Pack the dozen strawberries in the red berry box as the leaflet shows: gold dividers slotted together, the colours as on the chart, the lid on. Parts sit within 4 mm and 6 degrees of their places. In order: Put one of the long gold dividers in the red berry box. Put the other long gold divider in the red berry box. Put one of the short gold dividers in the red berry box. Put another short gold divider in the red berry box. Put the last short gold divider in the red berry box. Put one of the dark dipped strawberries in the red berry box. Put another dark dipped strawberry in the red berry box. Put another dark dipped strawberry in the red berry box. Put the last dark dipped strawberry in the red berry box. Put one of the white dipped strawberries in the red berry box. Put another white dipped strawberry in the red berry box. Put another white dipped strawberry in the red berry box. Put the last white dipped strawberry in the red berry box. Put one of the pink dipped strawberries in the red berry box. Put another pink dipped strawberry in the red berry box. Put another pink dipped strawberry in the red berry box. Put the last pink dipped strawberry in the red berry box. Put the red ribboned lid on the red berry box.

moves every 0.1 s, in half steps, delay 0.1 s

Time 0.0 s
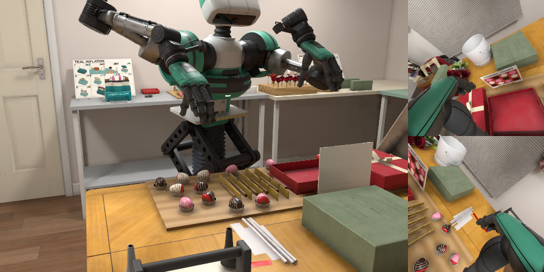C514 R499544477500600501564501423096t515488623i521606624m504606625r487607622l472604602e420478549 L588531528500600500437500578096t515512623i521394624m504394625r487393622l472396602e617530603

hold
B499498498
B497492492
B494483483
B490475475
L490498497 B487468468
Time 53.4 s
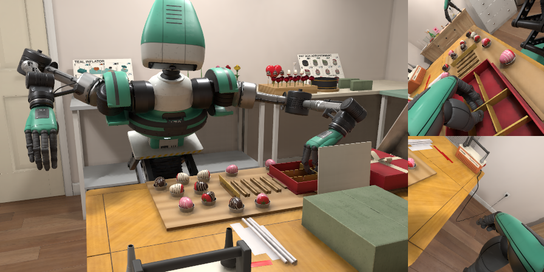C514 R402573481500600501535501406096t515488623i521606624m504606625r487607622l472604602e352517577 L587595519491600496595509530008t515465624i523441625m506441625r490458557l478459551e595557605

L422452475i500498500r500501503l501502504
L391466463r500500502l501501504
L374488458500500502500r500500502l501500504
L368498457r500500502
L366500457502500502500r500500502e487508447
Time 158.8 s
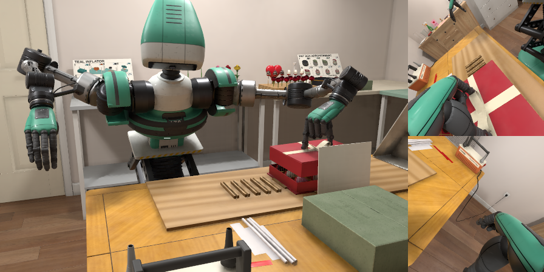C514 R402573481500600501535501406096t515488623i521606624m504606625r487607622l472604602e352516577 L588576519500600500595500531056t515502625i515407627m506455562r490457556l478458551e595551600

L500512498500502500500
L500504500
hold
hold
hold
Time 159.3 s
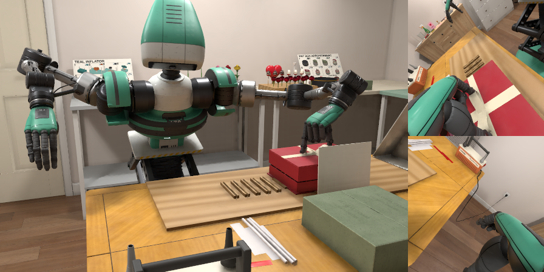C514 R402573481500600501535501406096t515488623i521606624m504606625r487607622l472604602e352516577 L588578518500600500595500530056t515502625i515407627m506455562r490457556l478458551e595551600

L498500502
L496502502500500502500
L498504502
L500508502
L500510502
L498510500
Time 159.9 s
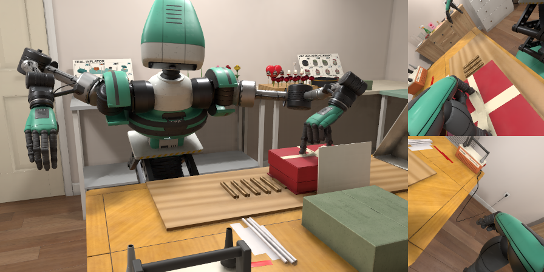C514 R402573481500600501535501406096t515488623i521606624m504606625r487607622l472604602e352516577 L587579519499600500595501530056t515502625i515407627m506455562r490457556l478458551e595552601

L500510500
L500512500
L500512500
L500510502
L500510502
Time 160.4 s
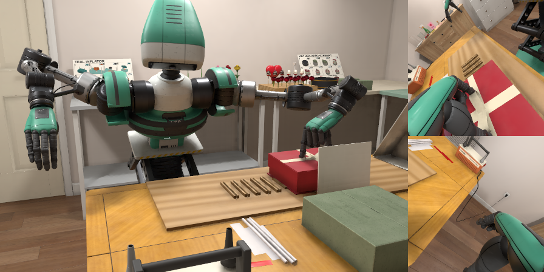C514 R402573481500600501535501406096t515488623i521606624m504606625r487607622l472604602e352516577 L587582519499600500595501530056t515502625i515407627m506455562r490457556l478458551e595553601

L500510500
L500510500
L500510500
L500510502
L500512502
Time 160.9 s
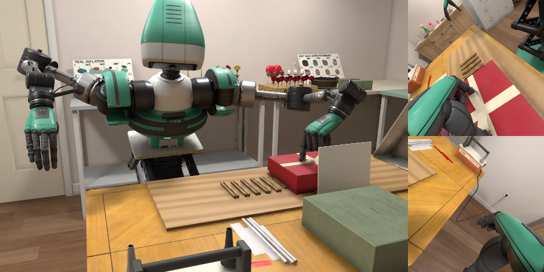C514 R402573481500600501535501406096t515488623i521606624m504606625r487607622l472604602e352516577 L587585519499600500595501530056t515502625i515407627m506455562r490457556l478458551e595554602

L500510500t500484501i501507501
L500510500
L500506500
hold
hold
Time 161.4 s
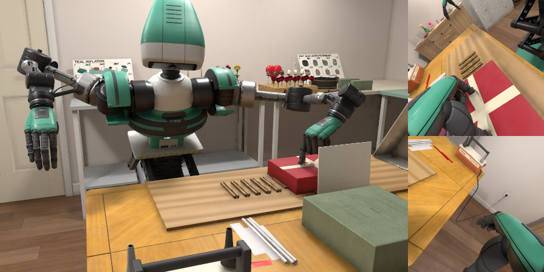C514 R402573481500600501535501406096t515488623i521606624m504606625r487607622l472604602e352516577 L587587519499600500595501530056t515502625i515407627m506455562r490457556l478458551e595554602

Lt499487501i500506501
L500502500500500500500t500495501i500502501
Lt500501500i500499500
L500500500t500501500i500499500
Lt500502500i500498499
L500496500t500502500
L500482500t500505499i500497499m500500501
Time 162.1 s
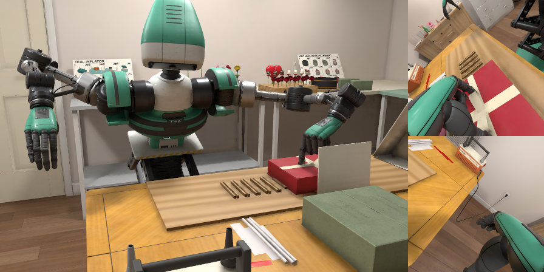C514 R402573481500600501535501406096t515488623i521606624m504606625r487607622l472604602e352516577 L587587519499600500595501530060t515505624i515406627m506455562r490457556l478458551e595554602

L500460502t500506499i500492498m500501505r500501502l500501501
L497420510t500506499i500488497m500501506r500502506l501502505e502474498
L492392523i500491497m500500506r500502504l501501504e502466502
L485394541m500500506r500501506l501502504
L481418556i500497499m500501505r500501505l501502503
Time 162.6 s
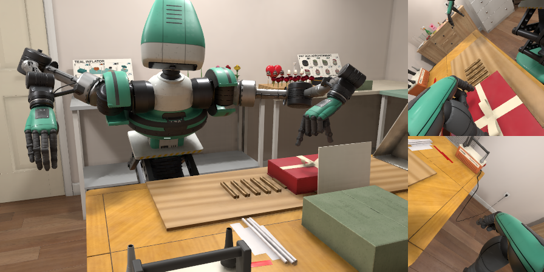C514 R402573481500600501535501406096t515488623i521606624m504606625r487607622l472604602e352516577 L586568523499600500595501530070t515512623i515399625m506455570r490459561l479460555e595548603

L484448550m500501504r500501505
L489468535r500500502l500500502
Lr500500501
L498496504
Ll500499501
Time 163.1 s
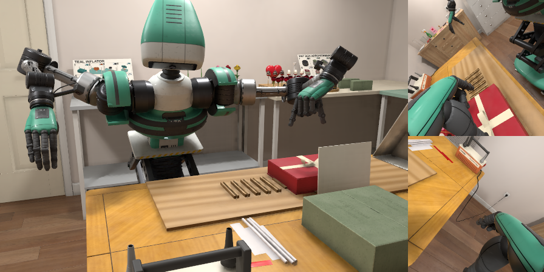C514 R402573481500600501535501406096t515488623i521606624m504606625r487607622l472604602e352516577 L583560531499600500595501530071t515512623i515395624m506456574r490460566l479462559e596547608

hold
hold
hold
hold
hold
